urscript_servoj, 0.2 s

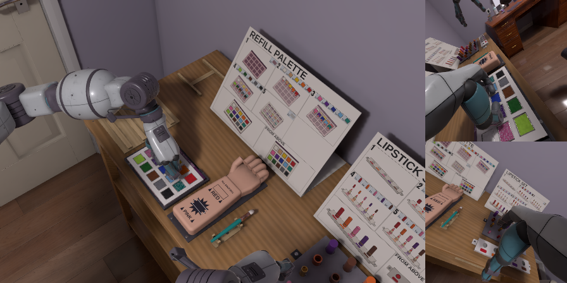R joints 90 63 -27 132 -115 101 -130, 624 -299 182, 0 0 -100, 100 0 0, 119, tips 21 -14 152, 30 130 154, 6 130 155. L joints 88 50 -45 111 94 -80 -35, 666 155 14, 0 0 -100, -8 100 0, 13, tips 24 -35 132, 26 -82 133, 8 -54 93. Torso joints 269. Camera 402 -493 1083, 33 49 -81, 83 -55 0
servoj([1.5713, 1.1017, -0.4691, 2.3024, -2.0062, 1.7601, -2.2761]) # right
rq_move(0) # right
set_thumb([0.021, -0.014, 0.152]) # right
set_index([0.030, 0.130, 0.154]) # right
set_middle([0.006, 0.130, 0.155]) # right
servoj([1.5383, 0.8682, -0.7811, 1.9302, 1.6322, -1.3988, -0.6162]) # left
rq_move(228) # left
set_thumb([0.024, -0.035, 0.132]) # left
set_index([0.026, -0.082, 0.133]) # left
set_middle([0.008, -0.054, 0.093]) # left
set_torso([0.269])

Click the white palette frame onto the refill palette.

servoj([1.5751, 1.0967, -0.4730, 2.2972, -2.0087, 1.7629, -2.2783]) # right
servoj([1.5192, 0.8679, -0.7913, 1.9234, 1.6186, -1.3886, -0.6331]) # left
rq_move(230) # left
set_thumb([0.024, -0.037, 0.132]) # left
set_index([0.026, -0.081, 0.134]) # left
set_middle([0.008, -0.054, 0.092]) # left
